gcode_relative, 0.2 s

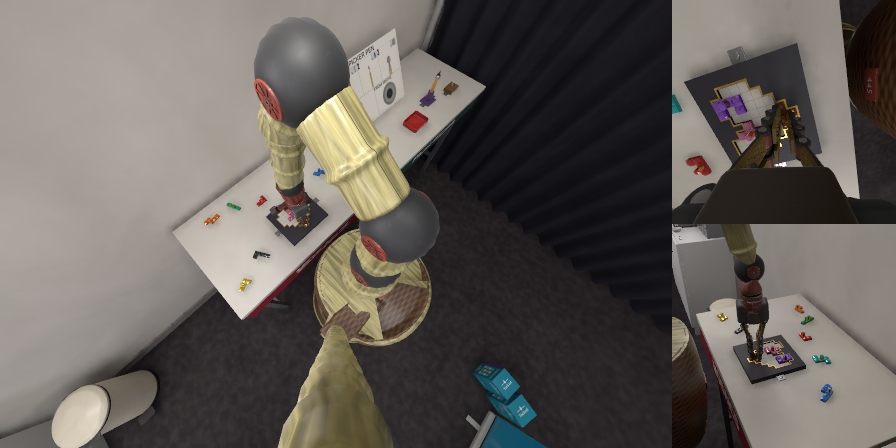R 369 6 40, 0 0 -100, -98 21 0, 9. Camera 16 153 892, 27 -25 -93, -69 -73 0

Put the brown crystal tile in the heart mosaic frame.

G91 G1 X0.2 Y0.1 Z0.3 A0.0 B0.0 C0.0 S24.0
